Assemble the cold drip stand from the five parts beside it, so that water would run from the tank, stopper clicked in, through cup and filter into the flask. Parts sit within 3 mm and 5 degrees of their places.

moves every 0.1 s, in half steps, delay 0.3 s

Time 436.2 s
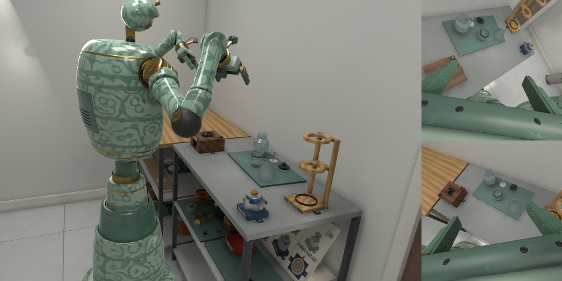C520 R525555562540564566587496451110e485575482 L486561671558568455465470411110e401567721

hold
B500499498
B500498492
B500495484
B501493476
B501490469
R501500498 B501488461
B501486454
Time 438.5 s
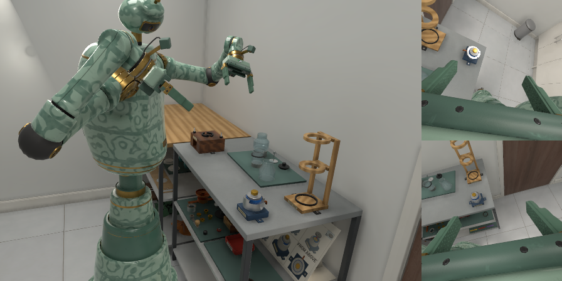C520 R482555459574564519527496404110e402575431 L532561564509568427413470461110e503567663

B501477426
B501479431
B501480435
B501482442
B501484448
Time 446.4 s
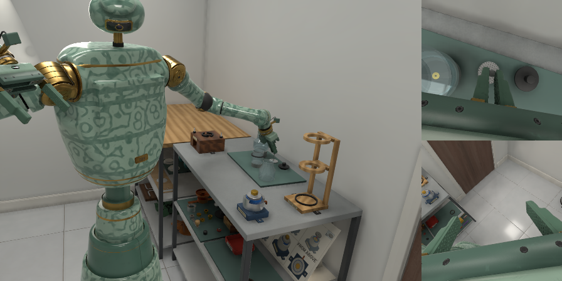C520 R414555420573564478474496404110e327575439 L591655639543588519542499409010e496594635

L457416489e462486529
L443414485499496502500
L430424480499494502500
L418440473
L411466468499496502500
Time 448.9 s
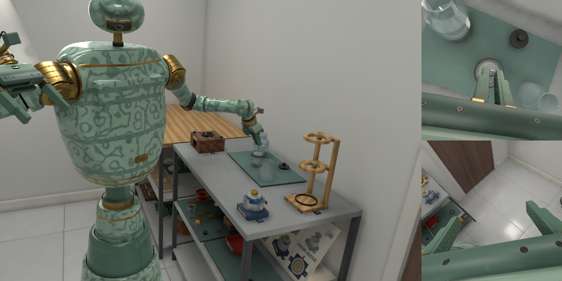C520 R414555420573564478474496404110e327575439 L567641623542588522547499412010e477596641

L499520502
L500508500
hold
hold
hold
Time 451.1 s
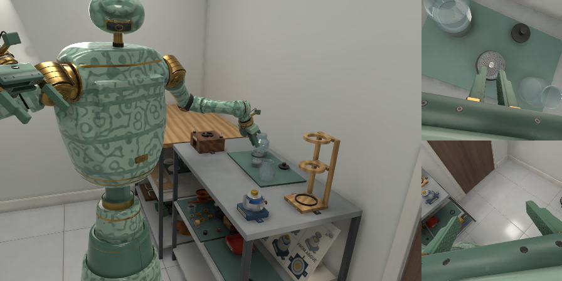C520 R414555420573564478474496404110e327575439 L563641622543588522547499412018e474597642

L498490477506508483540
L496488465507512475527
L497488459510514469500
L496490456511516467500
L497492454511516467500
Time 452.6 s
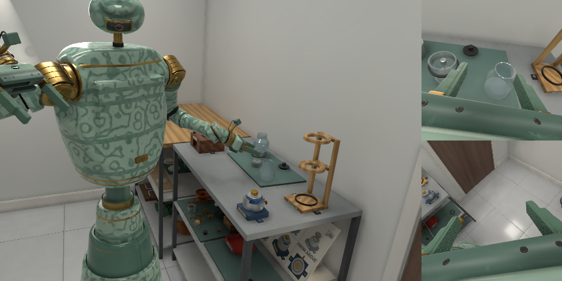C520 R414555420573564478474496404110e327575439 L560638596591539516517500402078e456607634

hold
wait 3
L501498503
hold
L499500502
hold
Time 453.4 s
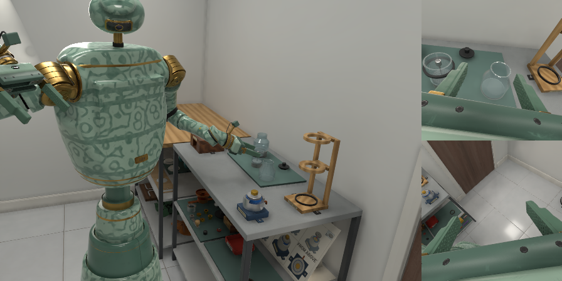C520 R414555420573564478474496404110e327575439 L560638594593535515516500401078e454608632

hold
L511506485500506500500
L523514473498510499500
L537526473498510499500
L545538479500508500500
L549540490
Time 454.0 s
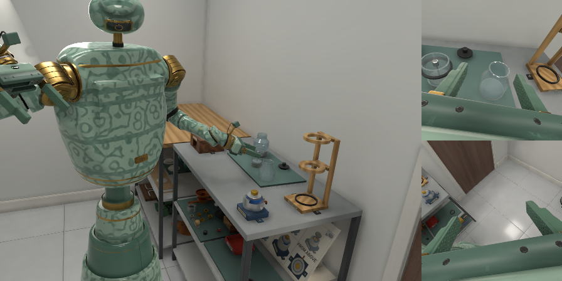C520 R414555420573564478474496404110e327575439 L562639593593534512513500401078e455608633

L544538501
L534530503
L523520502
L513510501
hold
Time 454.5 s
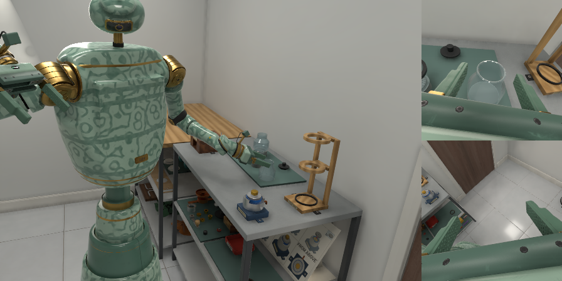C520 R414555420573564478474496404110e327575439 L573649589594534508509500400078e466612629

hold
hold
L500500500500500500460
L500500500500500500460
L500500500500500500460
L498502499500500500490
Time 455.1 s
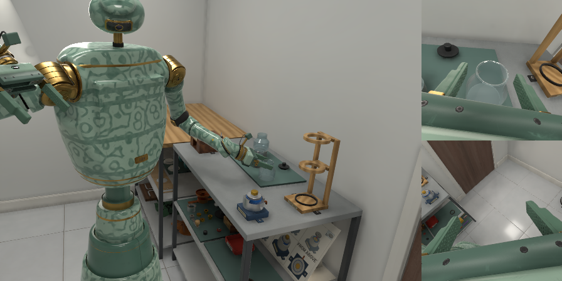C520 R414555420573564478474496404110e327575439 L576650590594534508509500400078e468612627

L498502499500500500490
L499502502497500501490
hold
hold
L500492500500500500500
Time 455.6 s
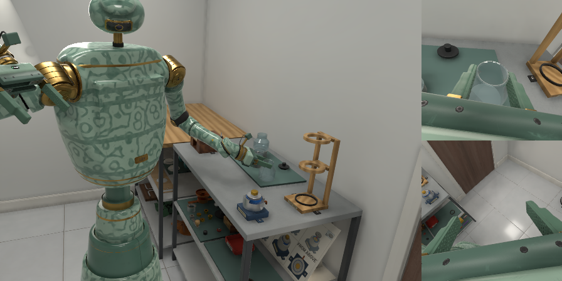C520 R414555420573564478474496404110e327575439 L576650590594534508509500400049e468613627

L498474499
L502458486500502500500
L510456460500506500500
L518468433500510500500
L522486411500514500500
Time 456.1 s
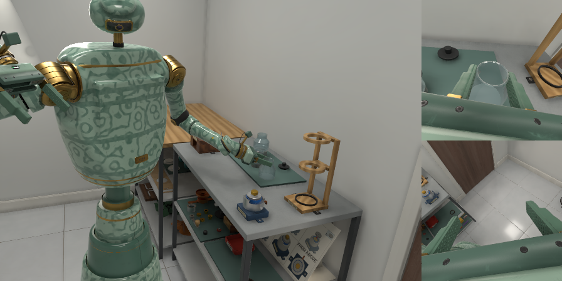C520 R414555420573564478474496404110e327575439 L576647589594534508508499400049e468612628

L525496399501516498500
L524500396500518500500
L528502403500516500500e544520448
L541502413498514499500e548516445
L553504430498512499500
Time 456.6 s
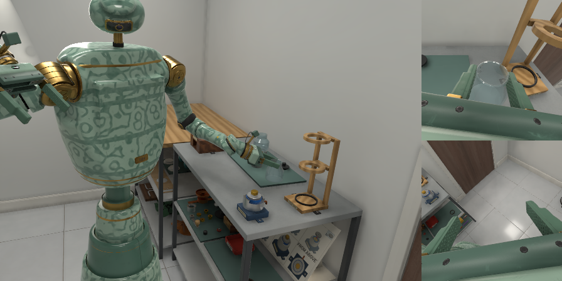C520 R414555420573564478474496404110e327575439 L581642569594534498498500400049e477614623

L562504452
L558504474500504500500
L547502489
L530500496
L513500500
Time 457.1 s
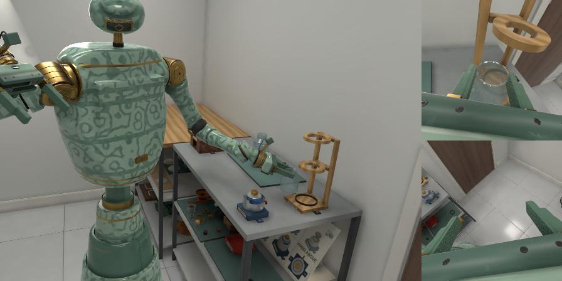C520 R414555420573564478474496404110e327575439 L594643550594533489489499401049e490617609

hold
hold
hold
L509498491
L521498479502500501500
L533498467
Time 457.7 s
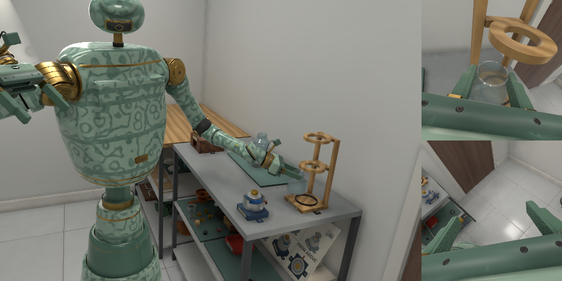C520 R414555420573564478474496404110e327575439 L599643549593534488488499401049e496616606

L539500463
L532508469
L521514479
L509518491
L502518496
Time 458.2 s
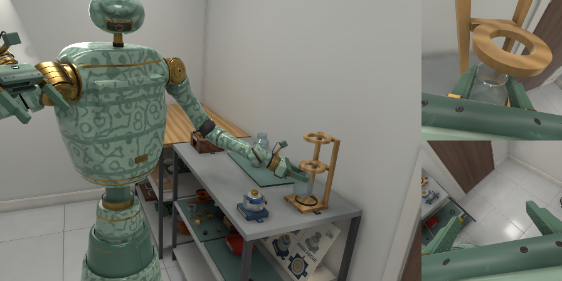C520 R414555420573564478474496404110e327575439 L606643543593534489488500401049e501616598

L498516499
L497514501
L499508502
hold
hold
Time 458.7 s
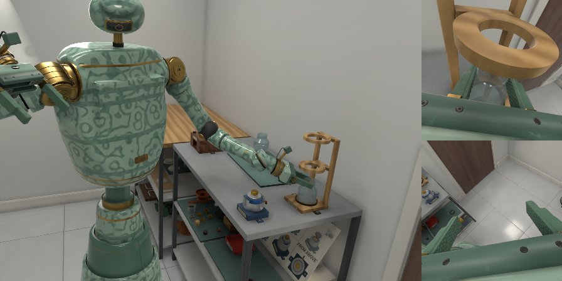C520 R414555420573564478474496404110e327575439 L608648540593534489488500401049e503616593

hold
L500500500500500500529
hold
hold
hold
hold
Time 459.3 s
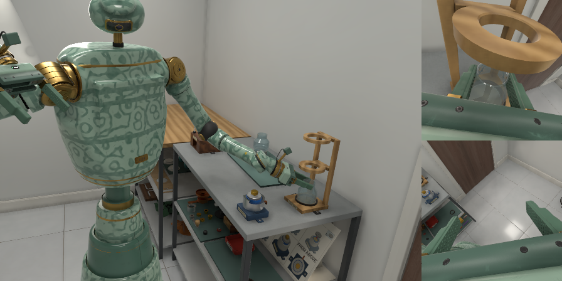C520 R414555420573564478474496404110e327575439 L608649540593534489488500401058e503616593

hold
L488498501
L469496505
L446492512
L425488520500498500500
L418486539501494498500
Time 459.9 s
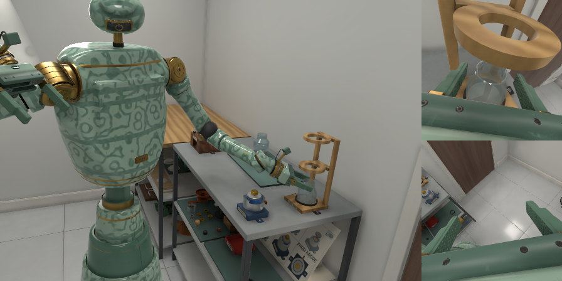C520 R414555420573564478474496404110e327575439 L607649540593534489488500401078e502616593

L428486566500488496500e430512551
L442486588500484496500e430506551
L451486596500480496500
L455486601501480494500
L455486601501480494500
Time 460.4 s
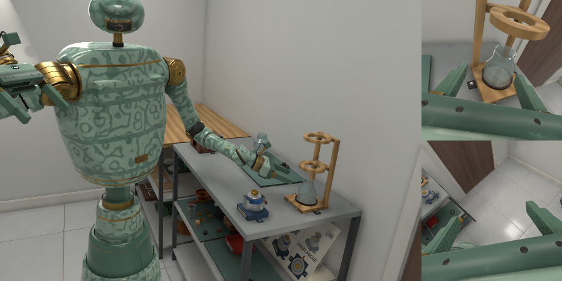C520 R414555420573564478474496404110e327575439 L588646551594533494493500400078e488620605

L455486602501478494500
L455486602501478494500
L455486602501478494500
L455488602501480494500
L455488602501480494500
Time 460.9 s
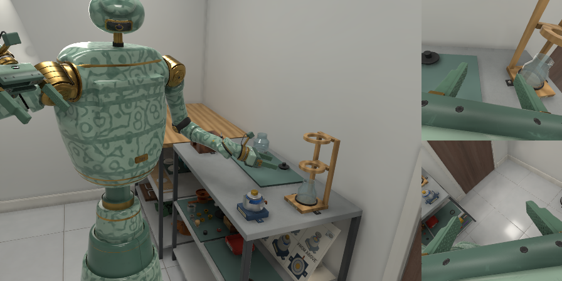C520 R414555420573564478474496404110e327575439 L576642577595529511511501401078e471618619

L455486602503478495500
L454486598503478495500
L458490591501482494500
L467492575500484496500
L475492559502488496500
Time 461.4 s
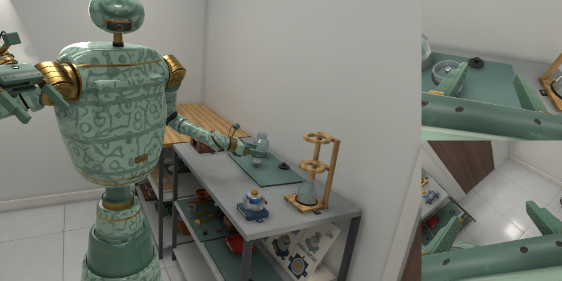C520 R414555420573564478474496404110e327575439 L563639604593524528528501404078e455612628

L483494536501492498500
L492498516
hold
hold
hold
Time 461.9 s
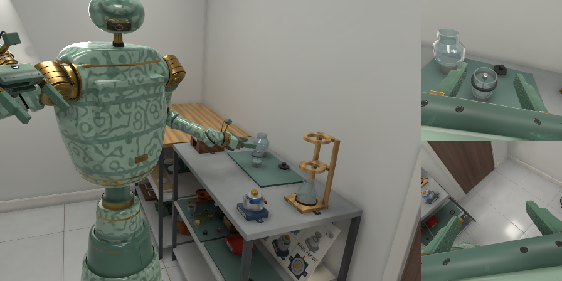C520 R414555420573564478474496404110e327575439 L556637619590522537538500408078e444607631

hold
hold
L499500497
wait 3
L510512507501498498500
L520524514
L531534519
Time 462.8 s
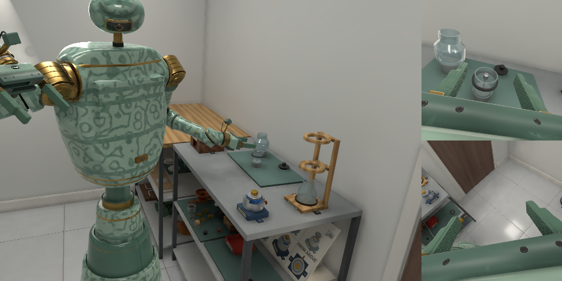C520 R414555420573564478474496404110e327575439 L556637619590522538538500408078e444607631

L535538519498500499500
L538538518
L534534516
L527528513
L520520509
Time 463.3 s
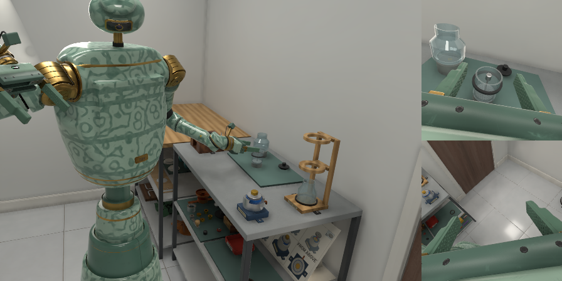C520 R414555420573564478474496404110e327575439 L562643622590520538539500408078e449610630

L511510505
hold
hold
hold
L500500500500500500460
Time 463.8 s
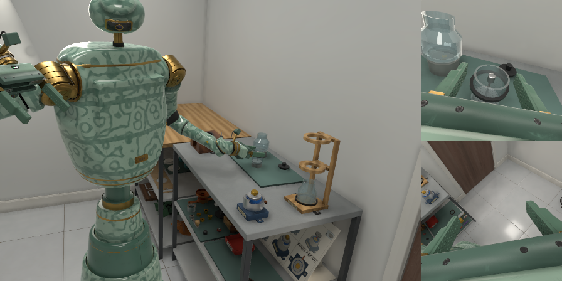C520 R414555420573564478474496404110e327575439 L569650625590520538539499408078e456612628

L500500500500500500460
L500500500500500500460
L500498500500500500490
L500498500500500500490
L500498500500500500490
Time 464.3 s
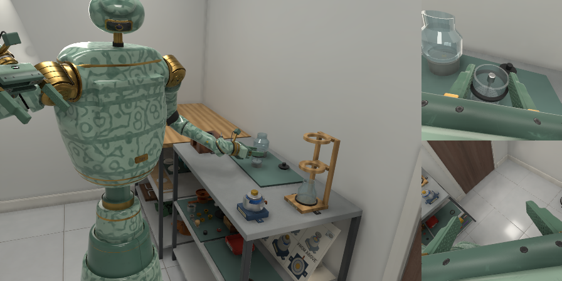C520 R414555420573564478474496404110e327575439 L569650625590520538539499408055e456612628

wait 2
L500496500
L500478500
L499454497
L502430486500502500500
L506418468501504498500
L513428435501506498500
L519446407501510498500
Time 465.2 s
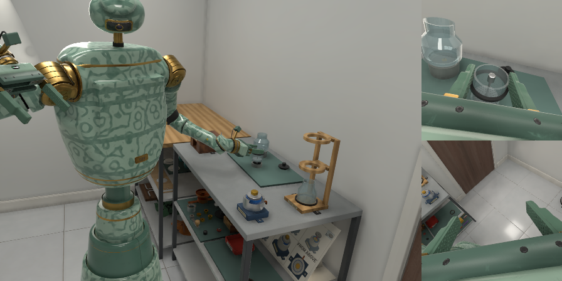C520 R414555420573564478474496404110e327575439 L568645625590521538539500408055e455611630

L521458393500512500500
L519464392500512500500
L519464392498512499500
L519464392499512497500
L519466392500512500500
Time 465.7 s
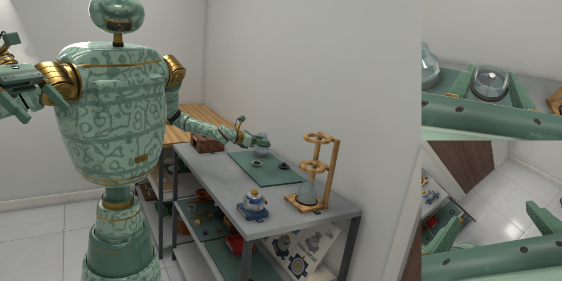C520 R414555420573564478474496404110e327575439 L572629607592521532533500406055e460612628

L519466392500512500500
L519464392500512500500
L518464391498512499500
L518466391498512499500
L519466392501512498500
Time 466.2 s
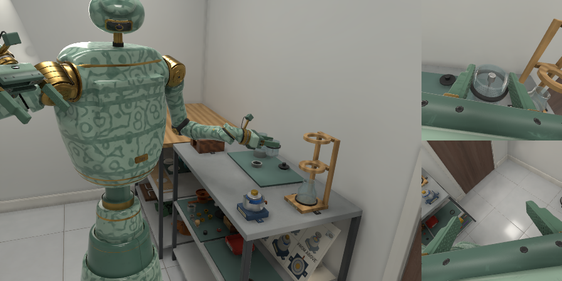C520 R414555420573564478474496404110e327575439 L577620578595521523523500403055e472620615

L528466398500512500500
L537470407500512500500
L554478432500510500500
L566486462
L563494487
